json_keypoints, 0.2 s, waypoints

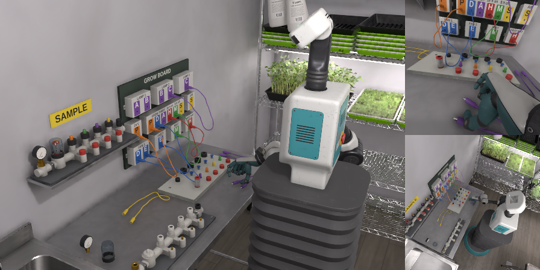R 352 -289 19, 26 45 -86, 95 -28 14, 36, tips 15 11 114, 16 81 114, 6 44 75, -10 41 66, -21 39 59. Base. Camera -262 1279 975, 41 -82 -40, -90 -44 0
{"arm": {"points": [321.4, -343.1, 121.7, 325.5, -281.5, 15.1, 378.7, -297.2, 22.8], "thumb": [15.2, 11.5, 113.9], "index": [15.5, 81.0, 114.3], "middle": [6.1, 43.9, 74.7], "ring": [-10.1, 40.7, 66.1], "little": [-21.2, 39.1, 59.2]}, "base": [0.0, 0.0, 0.000]}

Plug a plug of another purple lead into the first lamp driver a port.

{"arm": {"points": [334.4, -349.1, 125.2, 337.2, -286.6, 20.8, 376.3, -298.1, 22.9], "thumb": [16.2, 22.5, 105.9], "index": [16.5, 71.0, 107.3], "middle": [6.3, 44.0, 74.2], "little": [-20.8, 39.1, 59.3]}}
